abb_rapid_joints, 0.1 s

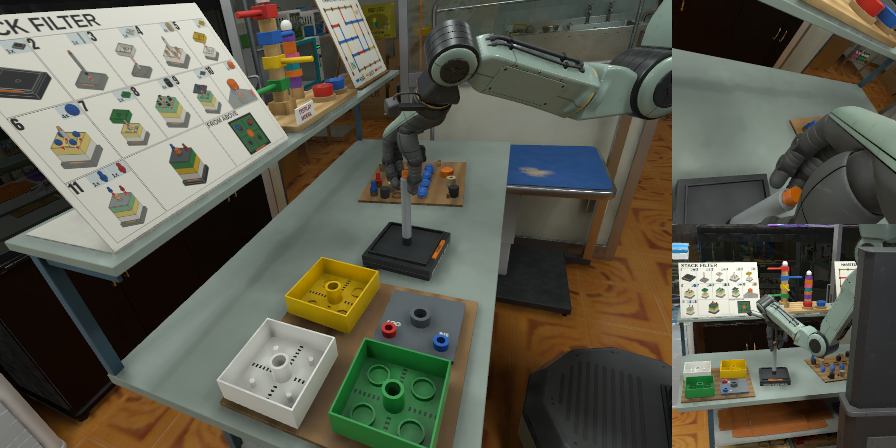R joints -39 23 89 -32 -101 68, 579 286 179, -6 5 -100, 79 -61 -8, 27, tips 20 33 149, 30 79 150, 8 79 150, -13 48 79. Torso joints 835. Base. Camera 316 914 494, 50 -70 -50, -85 -52 -12
MoveAbsJ [-39.5,22.7,88.7,-32.1,-101.3,67.7], vmax, fine, tool0;
g_MoveTo 27.2;
Set_thumb [19.8,33.0,148.6];
Set_index [30.4,79.5,149.8];
Set_middle [8.0,79.2,149.8];
Set_ring [-13.3,48.4,79.2];
Set_torso [835.0];
Set_base [0.0,0.0,0.0];

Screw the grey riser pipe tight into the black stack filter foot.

MoveAbsJ [-37.2,18.8,94.8,-26.1,-93.8,50.0], vmax, fine, tool0;
g_MoveTo 26.7;
Set_thumb [20.0,33.5,148.6];
Set_index [30.4,79.4,149.4];
Set_middle [8.2,79.8,149.8];
Set_ring [-13.3,48.9,79.0];
